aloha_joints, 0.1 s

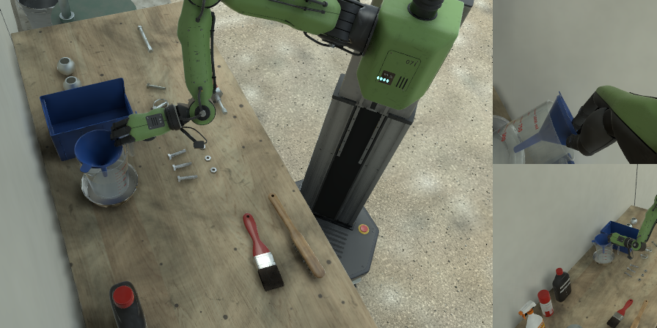R joints -50 112 111 -79 113, 462 -582 180, 17 -72 -68, 75 -35 56, 0, tips 15 39 124, 20 53 125, 4 53 125, -13 51 122. Torso joints 787. Camera 1081 -105 1173, -56 -13 -81, -36 93 10
[-0.872, 1.956, 1.943, -1.380, 1.974, 0.00, 0.015, 0.039, 0.124, 0.020, 0.053, 0.125, 0.004, 0.053, 0.125, -0.013, 0.051, 0.122, 0.787]

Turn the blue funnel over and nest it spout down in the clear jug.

[-0.866, 1.951, 1.948, -1.384, 1.966, 0.00, 0.014, 0.055, 0.118, 0.020, 0.043, 0.121, 0.004, 0.049, 0.123, -0.012, 0.048, 0.120, 0.787]
